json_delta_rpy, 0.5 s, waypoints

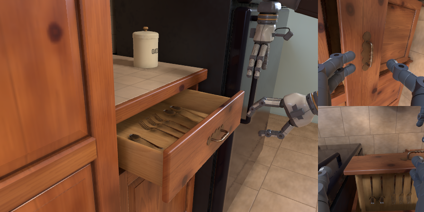R 596 -305 237, 0 0 -100, 0 100 0, 126, tips 0 -75 146, 12 74 147, -12 74 147. L 541 -149 112, 82 0 -57, -57 -1 -82, 51, tips 0 34 146, 12 -33 147, -12 -33 146. Camera 408 579 426, 52 -77 -37, -82 -57 2

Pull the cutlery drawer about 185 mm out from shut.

{"done": true}
